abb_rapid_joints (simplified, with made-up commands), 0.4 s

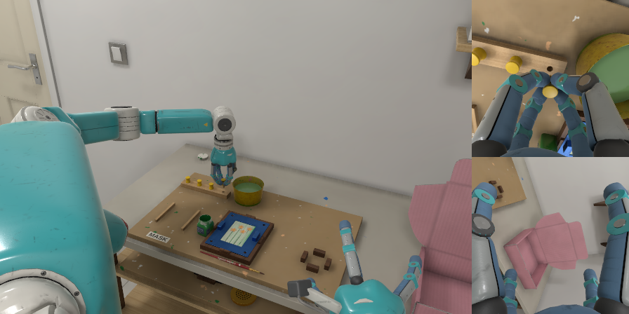R joints 14 47 19 125 94 -65 46, 438 -284 361, 59 78 -22, 78 -48 40, 126, tips 0 -73 123, 72 0 123, 0 72 123, -72 0 123. L joints 50 55 -43 68 -110 89 25, 535 439 77, 0 1 -100, 99 15 0, 7, tips 0 10 122, 10 0 123, 0 -11 123, -11 0 123. Torso joints 477. Base. Camera 104 -590 771, 37 80 -48, 91 -41 1
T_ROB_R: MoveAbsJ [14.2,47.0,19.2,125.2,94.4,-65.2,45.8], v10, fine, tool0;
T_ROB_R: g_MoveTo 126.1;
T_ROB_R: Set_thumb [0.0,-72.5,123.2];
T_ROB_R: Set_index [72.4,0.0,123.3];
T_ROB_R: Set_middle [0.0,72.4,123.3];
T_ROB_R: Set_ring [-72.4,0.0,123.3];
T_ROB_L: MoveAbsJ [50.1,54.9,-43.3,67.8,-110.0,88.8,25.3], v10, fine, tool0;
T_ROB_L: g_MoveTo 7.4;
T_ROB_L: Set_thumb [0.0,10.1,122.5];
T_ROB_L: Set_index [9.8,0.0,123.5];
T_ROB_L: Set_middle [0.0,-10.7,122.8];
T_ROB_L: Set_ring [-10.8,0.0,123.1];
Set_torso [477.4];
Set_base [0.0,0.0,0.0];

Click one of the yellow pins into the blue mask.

T_ROB_L: MoveAbsJ [56.0,51.8,-44.5,72.4,-109.2,94.7,29.9], v200, fine, tool0;
T_ROB_L: g_MoveTo 0.0;
T_ROB_L: Set_thumb [0.0,-3.0,115.0];
T_ROB_L: Set_index [-10.5,0.0,110.1];
T_ROB_L: Set_middle [0.0,7.7,111.5];
T_ROB_L: Set_ring [9.6,0.0,110.8];
